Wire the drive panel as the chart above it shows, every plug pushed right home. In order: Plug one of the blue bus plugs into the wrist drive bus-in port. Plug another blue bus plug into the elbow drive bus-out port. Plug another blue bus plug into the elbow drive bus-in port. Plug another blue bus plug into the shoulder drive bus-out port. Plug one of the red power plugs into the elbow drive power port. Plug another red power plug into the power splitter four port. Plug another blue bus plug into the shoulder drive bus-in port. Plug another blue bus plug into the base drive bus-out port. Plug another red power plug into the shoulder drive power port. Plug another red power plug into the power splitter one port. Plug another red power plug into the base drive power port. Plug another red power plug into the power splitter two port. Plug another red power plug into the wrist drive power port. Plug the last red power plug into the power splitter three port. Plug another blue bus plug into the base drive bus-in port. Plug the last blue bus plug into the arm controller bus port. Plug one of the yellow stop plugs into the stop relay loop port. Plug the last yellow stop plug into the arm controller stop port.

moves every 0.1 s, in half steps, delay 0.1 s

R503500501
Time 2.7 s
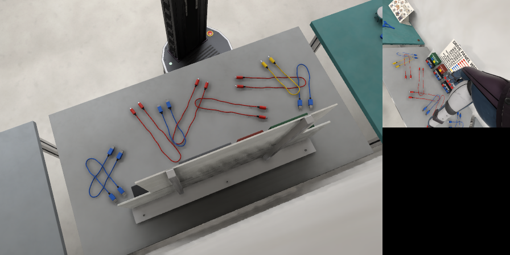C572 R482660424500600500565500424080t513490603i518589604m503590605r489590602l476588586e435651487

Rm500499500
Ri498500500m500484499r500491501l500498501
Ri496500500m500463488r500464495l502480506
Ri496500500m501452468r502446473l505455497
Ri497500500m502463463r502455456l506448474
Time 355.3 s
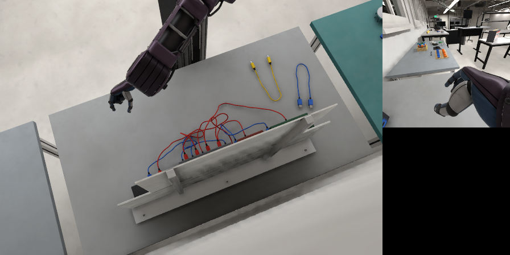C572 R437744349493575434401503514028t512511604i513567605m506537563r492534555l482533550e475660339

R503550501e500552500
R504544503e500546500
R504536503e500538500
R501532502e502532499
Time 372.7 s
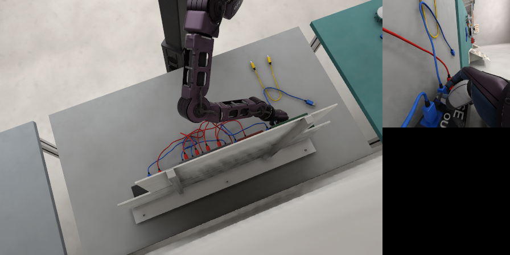C572 R590789345528580447586504551002t518530603i513551606m506538553r491536547l482535543e501722343

hold
Rt501528485
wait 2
Rt500515494i503482493
Rt500501500i500500501
R501500502t500498500i500502500
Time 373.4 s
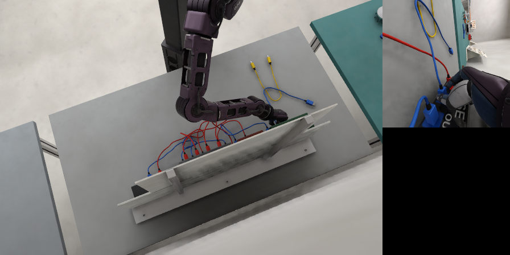C572 R591789345528580446587502549003t518529604i513551606m506538553r491536547l482535543e501723343

Rt500496500i499504500
Rt499490500i500510498m500500502r500500501l500500501
Rt497481500i500517498m500501503r500498505l501498502
Rt496486501i500513499m500500505r500499503l500498504
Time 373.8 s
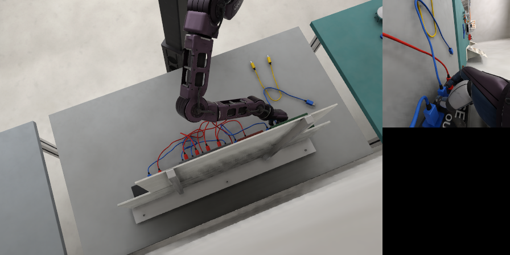C572 R591789345528580446587502549017t517520604i513561605m506538554r492536548l482534544e501723344

Ri500506500m499500505r500498505l500499503
Rm499499504r500499504l500500502
Rt498498500m500499504r500499504l500501503
R497490515m500499503r500500502
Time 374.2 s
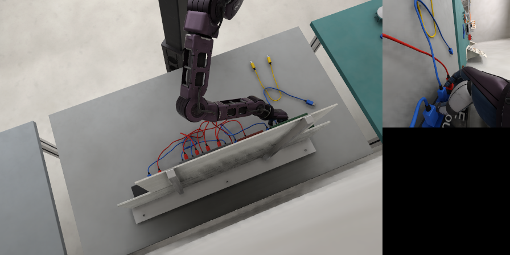C572 R591789345528580446587502549027t513513605i513568605m505537560r492534554l482533547e501723344

R490472539t498498500r500500501
R502456566499492498500t500499500r500500501
R528450587497480495500
R562458592495468494500e553508498
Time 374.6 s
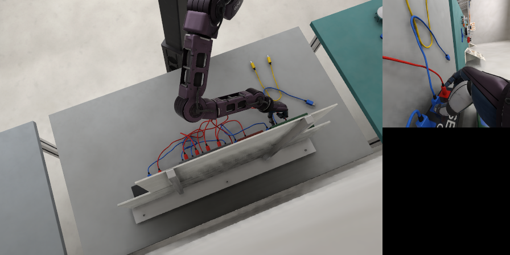C572 R592782356532579447584502554028t512511605i513567605m505537562r492534555l482534549e501723344

R589474583495460494500l500499501
R608490571494456492500
R616506560494456492500
R612520553495456491500l501500500
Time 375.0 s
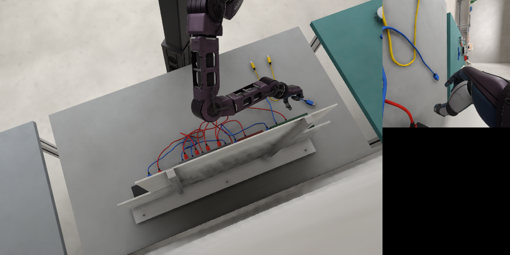C572 R612780371550574455566501575028t512511605i513567605m505537562r492534556l482533550e519726344

R602536542495458491500
R578548530498466492500
R548554514499478494500
R519544506
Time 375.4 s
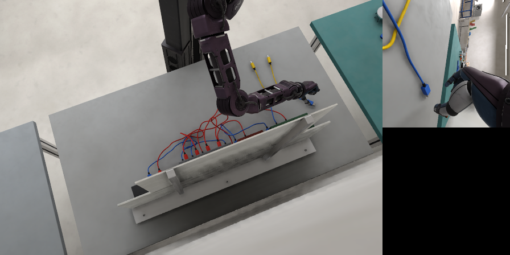C572 R629788377562571467547500588028t512511605i513567605m505537562r492534556l482533550e537725348

R504524503
hold
hold
hold
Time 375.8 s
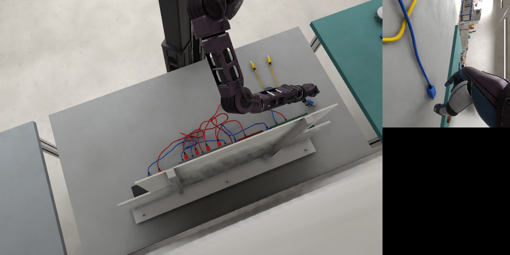C572 R629791377563570468546499589028t512511605i513567605m505537562r492534556l482533550e539726350

R501508502498500501500t500505500i500495500
R501516502
R499522503t500505500i500495500
R499524503t500505500i500495500
R499524503t500504500i500495500
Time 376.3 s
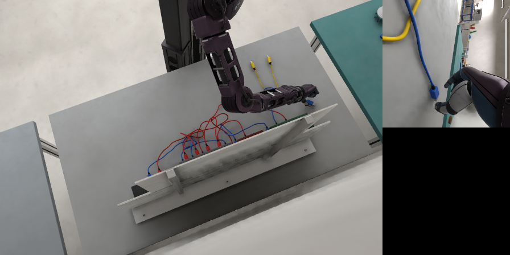C572 R630794377563570467546500589021t513516605i513562605m505537562r492534556l482533550e539728352

R499522503t500504500i500495500
R501516502t500505500i500495500
R501510502t500505500i500495500
Rt500505500i500495500
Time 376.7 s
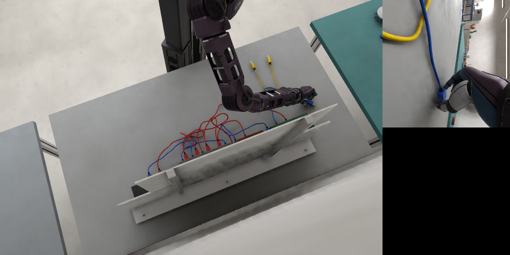C572 R630798377563570467546500589013t513521605i513557605m505537562r492534556l482533550e540729353

Rt500505500i500495500
Rt500505500i500494500
Rt500505500i501493500
Rt500505500i501493500
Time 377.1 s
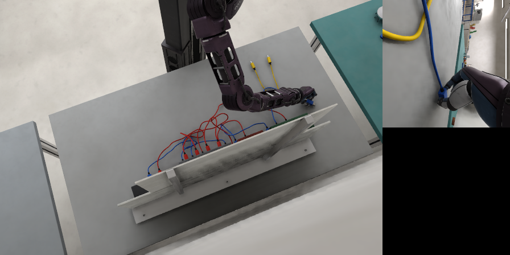C572 R630798377563570467546500589006t512526605i513553606m505537562r492534556l482533550e540729354

Rt501505499i501493498
R498502501499500503500t502514495i503485494m500500498r500500498l500500499
Rt503522491i505477489m500500497l500500498
Rt503524489i505475488r500500497
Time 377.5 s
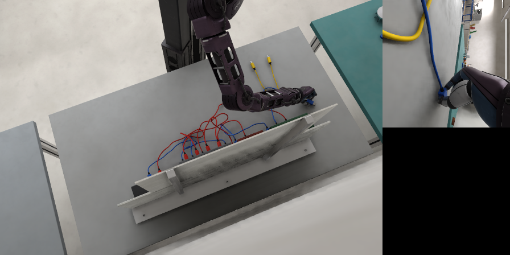C572 R630798377563571467546500589004t513527605i513551606m505537561r492534555l482533549e540729353

Rt503524490m500500497l501500498
Ri505475488r500500498l501500498
R495490498t503525489i506473487m500500497r500500498
R487466493t503526488r500500498l500500498
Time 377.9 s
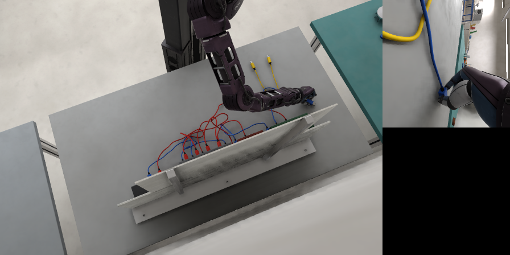C572 R630798377563571467546500589003t513528604i513551606m505537558r492534552l483533547e540729353

R476442488500504500500t502523490i504476489m500500497r500500498l500500498
R460428482500514500500t501515495i503483494r500500498
R443426480500526500500t501513496i503485495m500500498r500500498l500500498
R430422477499534498500t502516495i502482493m500500498r500501498l500501498
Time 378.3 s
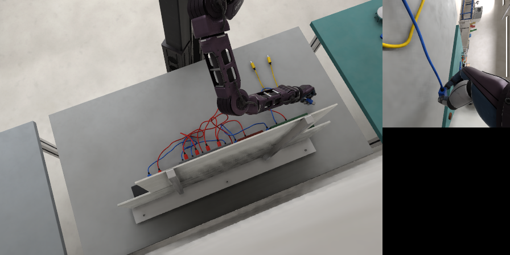C572 R624787374560571464551501586003t512528604i514551606m505537555r492533550l482533545e529726347

R421424473499540498500t503519493i503479491
R417428468499542498500t503522491i503477490m500501498r500501499
R415434465502544499500t504525489i505475488r500501499l500501500
R415438460500548500500t504527488i505473487
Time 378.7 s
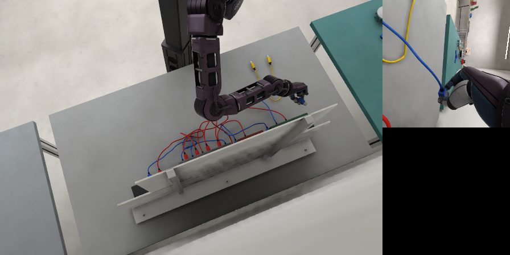C572 R607773368549571449572500570003t512528605i513550606m505538553r492534548l482534543e510727345

R419446456499550498500i505473486l500501500
R430456450499550498500r499501499e447480493
R451474448499542498500
R478494448500528500500
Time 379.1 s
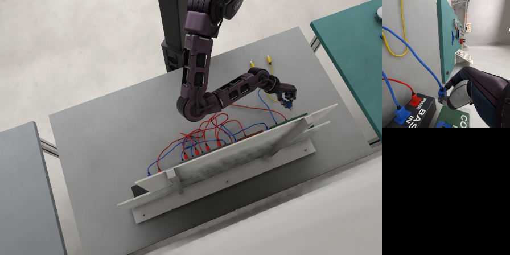C572 R592763358531571437590499543003t512528604i514550606m505538552r492535547l482535543e499723344

R496506462500514500500
R502506481t503520492i503480491
R502502495498502501500t503513496i502487495
hold
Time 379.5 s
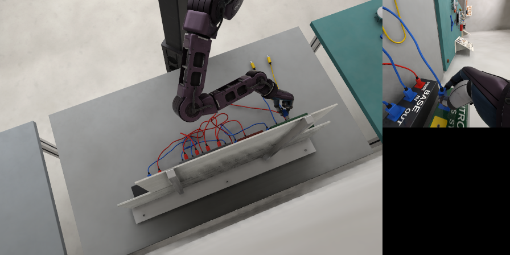C572 R590763352525571434594498535003t512528604i515550606m505538552r491536547l482535543e498722344

Ri500486495
Rt502513496
hold
hold
